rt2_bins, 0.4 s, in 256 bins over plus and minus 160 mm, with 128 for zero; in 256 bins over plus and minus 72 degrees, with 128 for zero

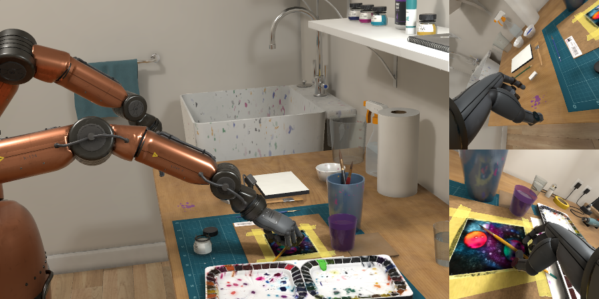R 757 -157 21, 21 30 -93, 81 -59 -1, 10, tips 14 23 91, 15 55 92, 5 36 62, -8 34 55. L 533 136 137, 0 0 -100, -88 -48 0, 40, tips 13 -3 105, 13 -76 105, 6 -37 62, -8 -34 55. Camera 435 -1484 656, 14 95 -28, 99 -16 -6

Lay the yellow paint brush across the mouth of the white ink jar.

0 127 127 114 128 128 129 223 128 128 128 128 128 128 128 128 128 128 128 128 128 128 128 128 128 128 126 128 128 128 128 128 128 128 128 128 128 128 128
